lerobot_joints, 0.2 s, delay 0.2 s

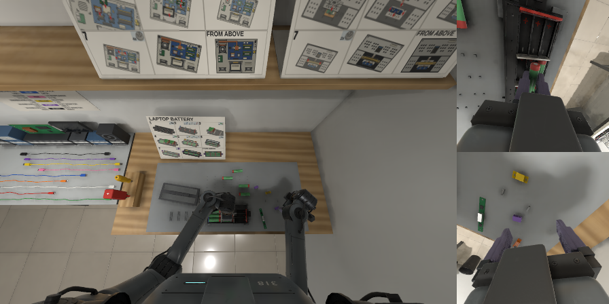R joints -24 -9 10 109 34 -83 -92, 259 -314 87, 0 0 -100, 71 -70 0, 94. L joints -8 -4 -26 83 -72 -91 8, 196 6 56, -25 0 -97, -97 0 25, 17. Torso joints 641. Base. Head 0 69. Camera 216 0 948, 36 0 -93, 0 -100 0
{"right_j1.pos": -23.8, "right_j2.pos": -8.6, "right_j3.pos": 10.0, "right_j4.pos": 109.4, "right_j5.pos": 33.5, "right_j6.pos": -83.5, "right_j7.pos": -91.6, "right_grip.pos": 100, "left_j1.pos": -8.2, "left_j2.pos": -3.8, "left_j3.pos": -26.2, "left_j4.pos": 83.1, "left_j5.pos": -71.7, "left_j6.pos": -90.7, "left_j7.pos": 8.0, "left_grip.pos": 18, "t1.pos": 640.7, "forward.pos": 0.0, "left.pos": 0.0, "turn_left.pos": 0.0, "pan.pos": 0.1, "tilt.pos": 68.8}

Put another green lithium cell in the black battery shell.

{"right_j1.pos": -23.8, "right_j2.pos": -8.6, "right_j3.pos": 10.0, "right_j4.pos": 109.4, "right_j5.pos": 33.6, "right_j6.pos": -83.5, "right_j7.pos": -91.6, "right_grip.pos": 100, "left_j1.pos": -7.4, "left_j2.pos": -2.7, "left_j3.pos": -27.9, "left_j4.pos": 82.4, "left_j5.pos": -70.5, "left_j6.pos": -89.1, "left_j7.pos": 8.5, "left_grip.pos": 0, "t1.pos": 640.7, "forward.pos": 0.0, "left.pos": -0.1, "turn_left.pos": 0.0, "pan.pos": 0.0, "tilt.pos": 68.8}
